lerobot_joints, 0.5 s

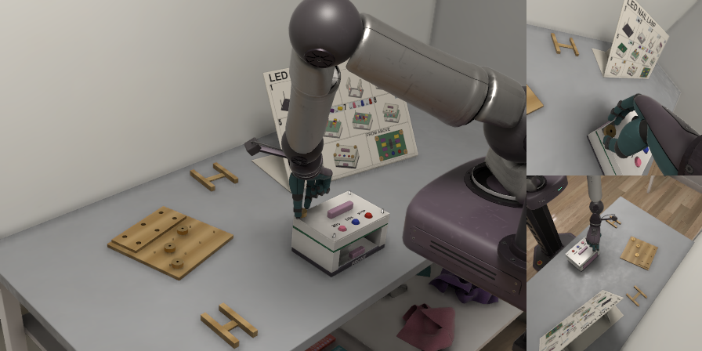R joints -54 65 -41 113 -2 10 94, 477 25 113, 0 0 -100, 51 -86 0, 27, tips 16 25 124, 24 67 125, 6 68 125, -10 41 65, -22 40 58. Torso joints 814. Base. Camera -356 961 891, 62 -61 -49, -69 -73 3
{"j1.pos": -53.6, "j2.pos": 64.7, "j3.pos": -41.1, "j4.pos": 113.3, "j5.pos": -1.7, "j6.pos": 9.9, "j7.pos": 93.5, "grip.pos": 29, "thumb_x.pos": 16.0, "thumb_y.pos": 25.1, "thumb_z.pos": 124.1, "index_x.pos": 24.2, "index_y.pos": 67.4, "index_z.pos": 125.4, "middle_x.pos": 6.5, "middle_y.pos": 67.6, "middle_z.pos": 125.1, "ring_x.pos": -10.2, "ring_y.pos": 40.7, "ring_z.pos": 64.9, "little_x.pos": -22.0, "little_y.pos": 39.5, "little_z.pos": 58.2, "t1.pos": 814.3, "forward.pos": 0.0, "left.pos": 0.0, "turn_left.pos": 0.0}

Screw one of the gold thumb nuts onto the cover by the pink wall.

{"j1.pos": -54.0, "j2.pos": 65.3, "j3.pos": -41.0, "j4.pos": 114.4, "j5.pos": -1.6, "j6.pos": 6.7, "j7.pos": 91.9, "grip.pos": 5, "thumb_x.pos": 15.9, "thumb_y.pos": 35.5, "thumb_z.pos": 122.1, "index_x.pos": 23.1, "index_y.pos": 59.6, "index_z.pos": 124.0, "middle_x.pos": 6.4, "middle_y.pos": 60.2, "middle_z.pos": 123.5, "ring_x.pos": -10.2, "ring_y.pos": 40.4, "ring_z.pos": 63.7, "little_x.pos": -20.9, "little_y.pos": 39.1, "little_z.pos": 57.3, "t1.pos": 814.3, "forward.pos": -0.1, "left.pos": -0.1, "turn_left.pos": 0.0}
